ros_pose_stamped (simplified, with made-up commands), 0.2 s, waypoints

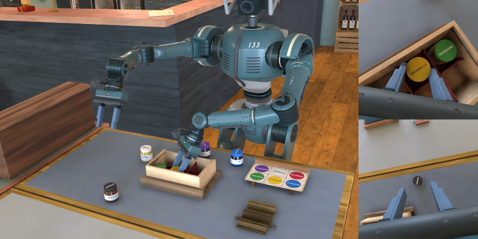R 705 -194 278, 49 13 -86, 24 -97 0, 50. L 529 -26 68, 42 -27 -87, -54 -84 0, 46. Base. Camera 1511 840 840, -70 -60 -40, -63 77 -5
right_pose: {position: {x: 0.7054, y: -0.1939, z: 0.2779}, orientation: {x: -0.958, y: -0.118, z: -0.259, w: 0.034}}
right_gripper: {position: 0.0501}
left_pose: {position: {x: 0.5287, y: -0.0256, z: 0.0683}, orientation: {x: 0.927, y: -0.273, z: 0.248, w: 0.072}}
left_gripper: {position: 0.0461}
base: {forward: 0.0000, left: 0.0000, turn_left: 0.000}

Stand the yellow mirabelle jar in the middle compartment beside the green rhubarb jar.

right_pose: {position: {x: 0.7052, y: -0.1937, z: 0.2781}, orientation: {x: -0.958, y: -0.118, z: -0.259, w: 0.034}}
left_pose: {position: {x: 0.5287, y: -0.0256, z: 0.0683}, orientation: {x: 0.926, y: -0.273, z: 0.249, w: 0.072}}
left_gripper: {position: 0.0611}
base: {forward: -0.0001, left: 0.0000, turn_left: 0.000}
